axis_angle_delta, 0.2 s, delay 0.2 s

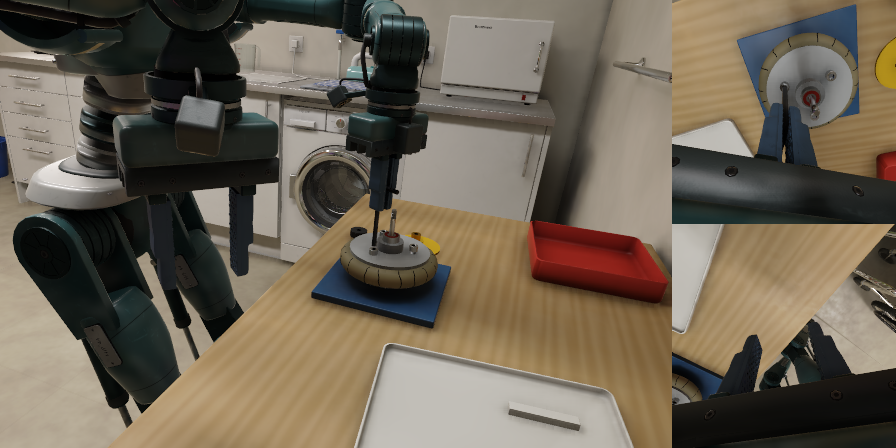R 307 -410 182, 0 0 -100, -77 -64 1, 49. L 431 -107 151, 0 -1 -100, 62 79 -1, 5. Base. Camera 463 -737 371, -14 91 -38, 98 17 6

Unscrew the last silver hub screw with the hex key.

right position: 0.0 0.0 0.0
left position: -0.3 -0.2 0.0; rotation: 0.00 0.00 -1.00 53.6; gripper: 0.0
base: 0.0 0.0 0.0
